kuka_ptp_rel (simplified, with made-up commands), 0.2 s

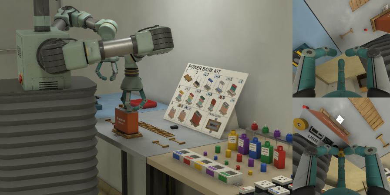R joints 100 14 -106 117 -113 87 -38, 380 -11 114, 0 0 -100, 39 -92 0, 14, tips 0 -16 132, 12 8 132, -13 8 132. L joints 129 59 -125 131 -104 92 -42, 363 287 199, 0 0 -100, 20 -98 0, 24, tips 0 20 133, 17 -10 133, -17 -10 133. Torso joints 351. Base. Camera -219 -1910 577, 32 93 -20, 94 -33 -1

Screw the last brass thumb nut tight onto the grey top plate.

R: PTP_REL {A1 -2.23, A2 0.48, A3 2.66, A4 -0.15, A5 -2.43, A6 3.80, A7 24.21}
R: GRIP(0.1)
L: GRIP(23.4)
